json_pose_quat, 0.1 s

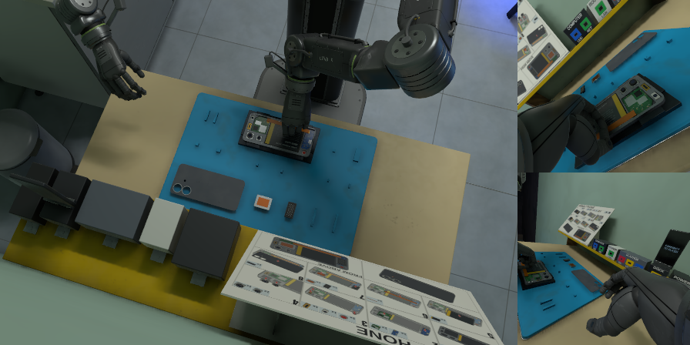R 428 -321 143, 1 50 -87, 87 43 25, 43, tips 13 11 105, 18 67 105, 3 67 105, -10 67 102, -23 69 92. L 389 16 24, 6 0 -100, -99 -12 -6, 0, tips 14 -34 89, 17 -42 90, 5 -37 59, -9 -34 53, -18 -34 47. Base. Camera 855 113 1068, -30 -12 -95, -28 96 -3
{"right": {"position": [0.428, -0.321, 0.143], "rotation": [0.126, -0.487, -0.835, -0.225], "gripper": 0.043, "thumb": [0.013, 0.011, 0.105], "index": [0.018, 0.067, 0.105], "middle": [0.003, 0.067, 0.105], "ring": [-0.010, 0.067, 0.102], "little": [-0.023, 0.069, 0.092]}, "left": {"position": [0.389, 0.016, 0.024], "rotation": [0.019, -0.749, 0.662, -0.021], "gripper": 0.000, "thumb": [0.014, -0.034, 0.089], "index": [0.017, -0.042, 0.090], "middle": [0.005, -0.037, 0.059], "ring": [-0.009, -0.034, 0.053], "little": [-0.018, -0.034, 0.047]}, "base": [0.000, 0.000, 0.000]}

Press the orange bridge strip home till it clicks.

{"right": {"position": [0.429, -0.321, 0.142], "thumb": [0.013, 0.012, 0.105]}, "left": {"position": [0.390, 0.016, 0.020], "rotation": [0.018, -0.748, 0.663, -0.019], "thumb": [0.017, -0.050, 0.080], "index": [0.019, -0.027, 0.080], "middle": [0.005, -0.037, 0.056], "ring": [-0.009, -0.034, 0.051], "little": [-0.017, -0.035, 0.045]}}
